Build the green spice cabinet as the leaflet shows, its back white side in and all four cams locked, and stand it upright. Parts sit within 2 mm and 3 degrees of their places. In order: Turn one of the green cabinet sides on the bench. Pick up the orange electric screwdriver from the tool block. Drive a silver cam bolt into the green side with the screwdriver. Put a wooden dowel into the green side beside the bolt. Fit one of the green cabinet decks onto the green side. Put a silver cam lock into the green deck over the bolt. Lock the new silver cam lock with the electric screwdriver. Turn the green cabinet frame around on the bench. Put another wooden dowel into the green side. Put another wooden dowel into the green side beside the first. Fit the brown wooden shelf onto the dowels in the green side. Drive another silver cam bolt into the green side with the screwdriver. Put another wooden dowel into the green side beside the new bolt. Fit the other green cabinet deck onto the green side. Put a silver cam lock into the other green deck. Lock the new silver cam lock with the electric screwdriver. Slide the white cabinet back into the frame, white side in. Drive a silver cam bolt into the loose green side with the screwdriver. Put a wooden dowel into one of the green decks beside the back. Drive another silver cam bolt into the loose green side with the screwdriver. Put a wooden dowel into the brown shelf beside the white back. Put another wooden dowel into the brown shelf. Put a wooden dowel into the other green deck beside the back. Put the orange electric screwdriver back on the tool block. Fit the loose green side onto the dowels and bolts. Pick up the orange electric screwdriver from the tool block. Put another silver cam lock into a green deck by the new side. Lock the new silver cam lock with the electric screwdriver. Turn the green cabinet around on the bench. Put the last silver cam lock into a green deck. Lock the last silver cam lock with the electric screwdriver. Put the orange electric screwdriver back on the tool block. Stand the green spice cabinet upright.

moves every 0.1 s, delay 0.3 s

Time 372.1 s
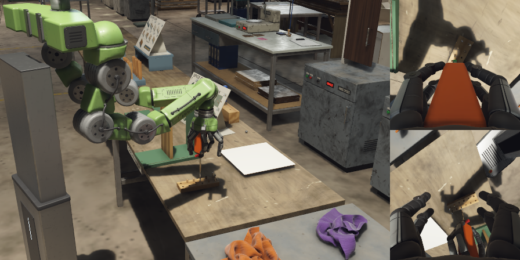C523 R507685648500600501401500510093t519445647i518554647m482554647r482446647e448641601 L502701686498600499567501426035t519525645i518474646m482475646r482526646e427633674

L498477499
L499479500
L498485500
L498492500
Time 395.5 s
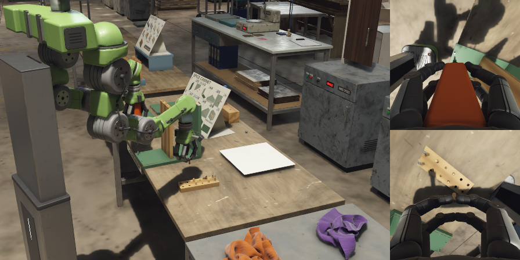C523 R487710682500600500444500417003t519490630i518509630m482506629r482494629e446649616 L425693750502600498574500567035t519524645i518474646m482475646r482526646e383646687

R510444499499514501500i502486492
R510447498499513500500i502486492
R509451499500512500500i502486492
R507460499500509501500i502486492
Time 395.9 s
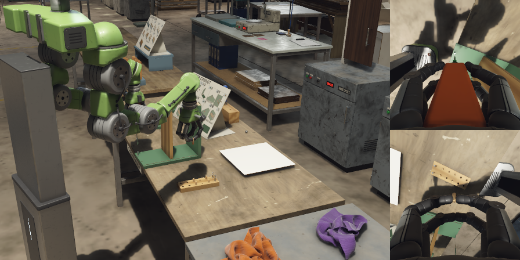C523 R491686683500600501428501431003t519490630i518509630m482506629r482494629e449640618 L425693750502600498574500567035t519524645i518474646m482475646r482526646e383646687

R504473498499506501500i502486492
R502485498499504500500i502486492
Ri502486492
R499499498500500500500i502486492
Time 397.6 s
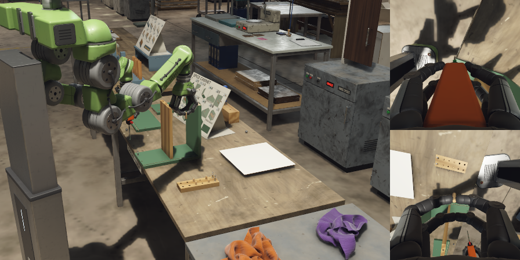C523 R483665698500600500417500445003t519490631i518509630m482506629r482494629e442625636 L412693765502600498574500567035t519524645i518474646m482475646r482526646e371646701

R498499500i502486491 B499559500
Ri502486491 B499560500
Ri502486491 B498560500
Ri502486491 B498560501
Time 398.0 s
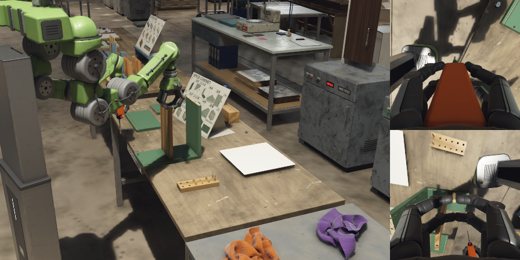C523 R467665717500600500417500444003t519490630i518509630m482506629r482494629e427625654 L397693784502600498574500567035t519524645i518474646m482475646r482526646e356646719

Ri502486491 B499559501
Ri502486491 B499556500
Ri502486491 B498553500
Ri502486491 B498548500
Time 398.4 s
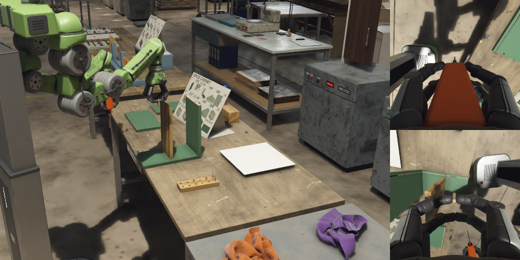C523 R450665738500600500417500444003t519490630i518509630m482506629r482494629e410625675 L380693805502600498574500567035t519524645i518474646m482475646r482526646e339646740

Ri502486491 B499544500
Ri502486491 B499539500
Ri502486491 B499533500
Ri502486491 B500525501
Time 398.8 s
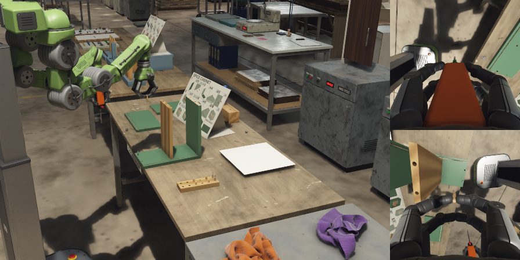C523 R435665756500600500417500444003t519490630i518509630m482506629r482494629e395625693 L365693823502600498574500567035t519524645i518474646m482475646r482526646e324646758

Ri502486491 B500518501
Ri502486491 B500511500
Ri502486491
Ri502486491
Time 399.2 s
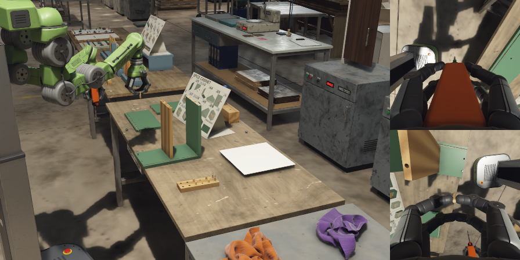C523 R427665767500600500417500444003t519490630i518509630m482506629r482494629e386626704 L356693833502600498574500567035t519524645i518474646m482475646r482526646e315646769

Ri502486491
Ri502486491
Ri502486491
Ri502486491
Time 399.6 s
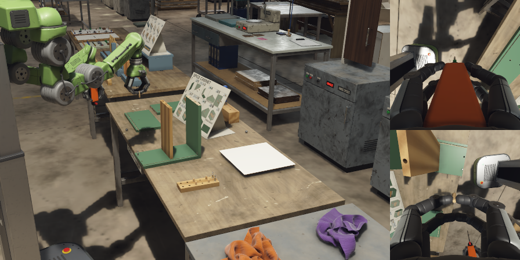C523 R426665767500600500417500444003t519490630i518509630m482506629r482494629e384626706 L356693834502600498574500567035t519524645i518474646m482475646r482526646e313646771

Ri502486491
Ri502486491
Ri502486491
Ri502486491
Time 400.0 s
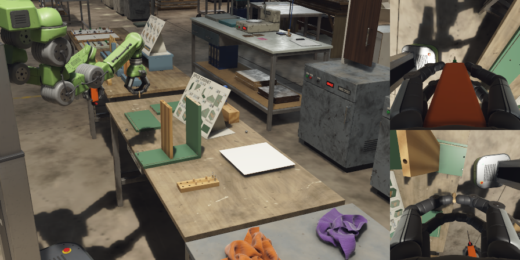C523 R426665767500600500417500444003t519490630i518509630m482506629r482494629e384625706 L355693834502600498574500567035t519524645i518474646m482475646r482526646e313646772

Ri502486491
Ri502486491
Ri502486491
Ri502486491
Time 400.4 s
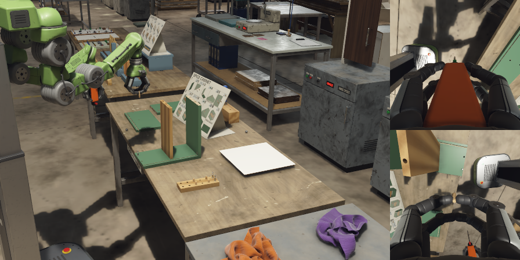C523 R426665767500600500417500444003t519490630i518509630m482506629r482494629e384625707 L355693834502600498574500567035t519524645i518474646m482475646r482526646e313646772

Ri502486491
Ri502486491
Ri502486491
R500500498i502486491
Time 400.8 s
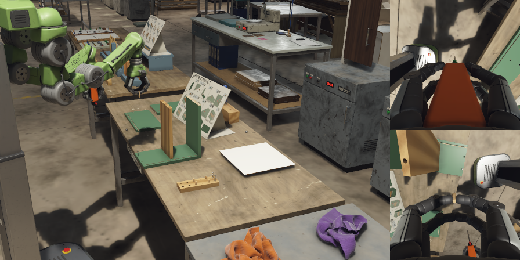C523 R426665767500600500417500444003t519490630i518509630m482506629r482494629e384625707 L355693834502600498574500567035t519524645i518474646m482475646r482526646e313646772

R500505496i502486491
R500512493500501500500i502486491
R500523487500502500500i502486491
R501533483500503500500i502486491
R502541479500503500500i502486491
R503545477500503500500i502486491
